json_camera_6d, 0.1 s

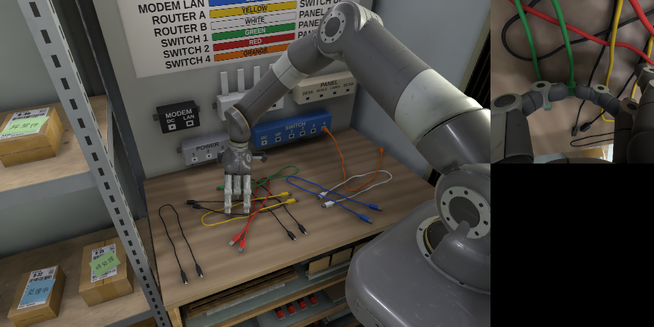R -38 100 1044, -9 86 50, 13 51 -85, 6, tips 0 -18 158, 30 99 174, 0 12 160, -30 99 175. Base. Camera 711, -4 -81 -59
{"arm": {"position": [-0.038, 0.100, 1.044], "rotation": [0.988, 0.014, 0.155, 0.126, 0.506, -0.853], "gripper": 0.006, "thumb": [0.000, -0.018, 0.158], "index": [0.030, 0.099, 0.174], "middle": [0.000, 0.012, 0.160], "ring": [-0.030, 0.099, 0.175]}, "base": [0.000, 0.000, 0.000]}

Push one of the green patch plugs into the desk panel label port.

{"arm": {"position": [-0.037, 0.106, 1.048], "rotation": [0.988, 0.006, 0.155, 0.130, 0.519, -0.845], "gripper": 0.016, "thumb": [0.000, -0.024, 0.159], "index": [0.030, 0.120, 0.161], "middle": [0.000, 0.021, 0.160], "ring": [-0.030, 0.117, 0.163]}, "base": [0.000, 0.000, 0.000]}
